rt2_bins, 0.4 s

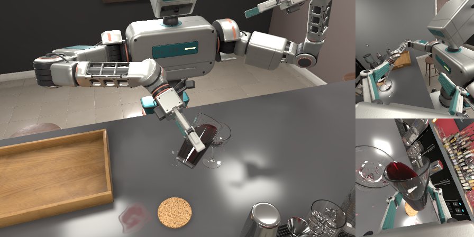R 688 -85 158, 76 34 -55, 62 -16 77, 71. L 340 226 415, -9 -95 -30, -89 21 -40, 144. Camera 1211 -278 694, -76 20 -61, 26 97 -1

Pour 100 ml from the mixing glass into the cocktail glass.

0 128 128 130 118 122 128 146 128 128 128 128 128 128 0
